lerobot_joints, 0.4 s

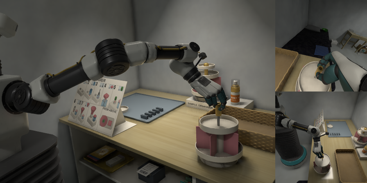R joints -22 120 56 -94 65 -73, 437 -739 1034, 30 -20 -93, -46 -89 4, 15, tips 15 31 124, 23 60 125, 7 60 126, -9 40 59, -20 38 57. Torso joints 260. Base. Camera -535 -958 1399, 83 49 -28, 48 -87 -9
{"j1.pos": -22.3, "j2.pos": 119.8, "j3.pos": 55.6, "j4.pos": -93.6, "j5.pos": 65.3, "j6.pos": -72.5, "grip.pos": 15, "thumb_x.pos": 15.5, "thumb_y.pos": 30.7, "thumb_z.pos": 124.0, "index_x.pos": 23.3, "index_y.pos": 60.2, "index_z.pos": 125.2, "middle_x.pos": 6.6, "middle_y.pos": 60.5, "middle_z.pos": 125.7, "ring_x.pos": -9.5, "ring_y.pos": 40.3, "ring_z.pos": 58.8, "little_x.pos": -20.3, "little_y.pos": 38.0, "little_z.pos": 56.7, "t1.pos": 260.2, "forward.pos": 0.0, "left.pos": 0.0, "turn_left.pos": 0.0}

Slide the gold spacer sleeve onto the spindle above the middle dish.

{"j1.pos": -23.0, "j2.pos": 119.5, "j3.pos": 55.9, "j4.pos": -93.8, "j5.pos": 64.6, "j6.pos": -71.7, "grip.pos": 0, "thumb_x.pos": 16.0, "thumb_y.pos": 39.8, "thumb_z.pos": 121.7, "index_x.pos": 22.6, "index_y.pos": 56.2, "index_z.pos": 124.1, "middle_x.pos": 6.1, "middle_y.pos": 55.3, "middle_z.pos": 123.3, "ring_x.pos": -9.6, "ring_y.pos": 40.4, "ring_z.pos": 58.3, "little_x.pos": -19.7, "little_y.pos": 38.0, "little_z.pos": 57.1, "t1.pos": 260.2, "forward.pos": 0.0, "left.pos": 0.0, "turn_left.pos": 0.0}
